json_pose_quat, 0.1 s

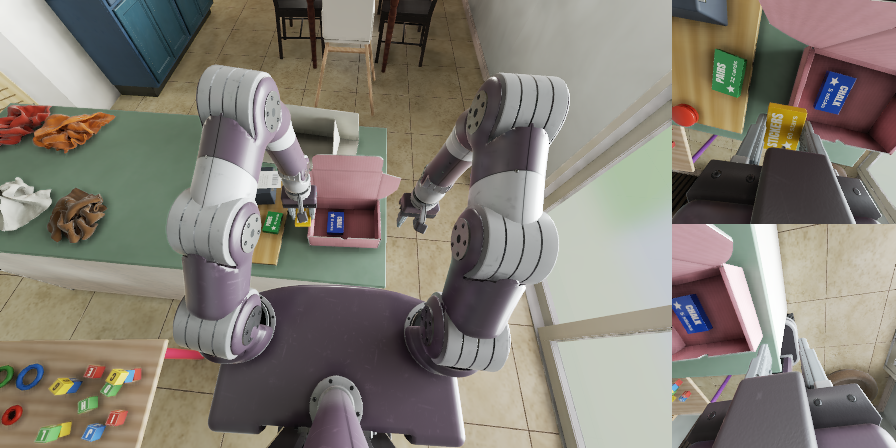R 397 -197 140, 0 7 -100, 0 -100 -7, 40. L 413 127 135, 0 1 -100, 6 -100 -1, 47. Base. Head 3 62. Camera 8 3 844, 47 2 -88, 5 -100 0
{"right": {"position": [0.397, -0.197, 0.140], "rotation": [0.037, -0.999, -0.001, -0.002], "gripper": 0.040}, "left": {"position": [0.413, 0.127, 0.135], "rotation": [0.006, -1.000, -0.028, 0.001], "gripper": 0.047}, "base": [0.000, 0.000, 0.000], "head": [0.051, 1.081]}

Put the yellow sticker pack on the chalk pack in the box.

{"left": {"position": [0.440, 0.060, 0.129], "rotation": [0.002, -1.000, -0.002, 0.001], "gripper": 0.046}}
